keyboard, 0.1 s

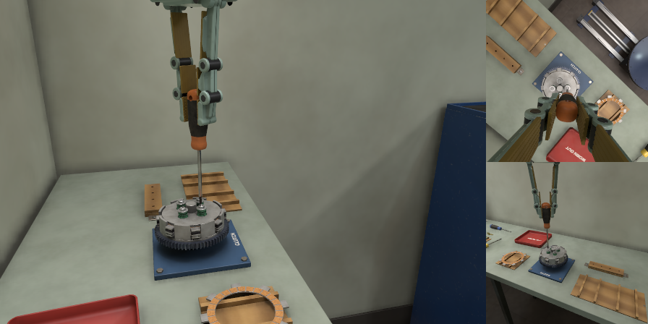R -76 120 636, 0 100 0, 75 0 -66, 31. Base. Camera 395, 0 32 95, 100 0 0

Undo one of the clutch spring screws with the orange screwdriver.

> x9
